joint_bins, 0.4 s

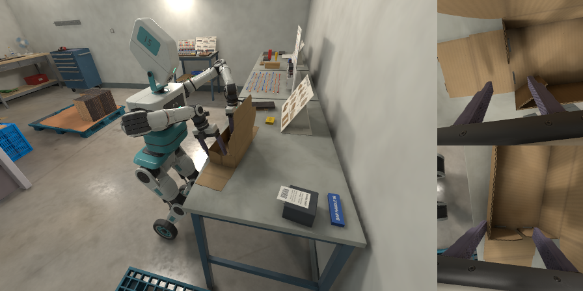R joints 122 38 -113 124 -88 67 -1, 427 -111 68, 31 9 -95, 95 -10 30, 97. L joints 121 40 -116 109 -73 76 59, 441 175 58, 7 0 -100, -7 -100 -1, 74. Torso joints 278. Base. Camera 783 -888 699, -33 76 -57, 93 36 -6

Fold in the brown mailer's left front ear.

128 128 128 128 128 128 128 189 131 127 131 141 129 128 142 147 128 128 128 128
